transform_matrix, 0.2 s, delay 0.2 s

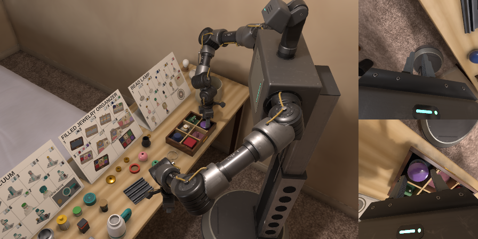R 299 -291 74, 0 0 -100, -25 97 0, 62. L 457 303 132, 0 0 -100, 8 -100 0, 20. Base. Camera 378 1030 1410, 4 -70 -71, -100 -6 1
right matrix: -0.968 -0.251 0.000 0.299 -0.251 0.968 0.003 -0.291 -0.001 0.003 -1.000 0.074; gripper: 0.062
left matrix: 0.997 0.077 -0.002 0.457 0.077 -0.997 -0.001 0.303 -0.002 0.001 -1.000 0.132; gripper: 0.020
base: 0.000 0.000 0.000

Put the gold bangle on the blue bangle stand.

right matrix: -0.968 -0.251 0.000 0.300 -0.251 0.968 0.002 -0.291 0.000 0.002 -1.000 0.151
left matrix: 0.997 0.077 0.000 0.457 0.077 -0.997 -0.002 0.303 0.000 0.002 -1.000 0.132
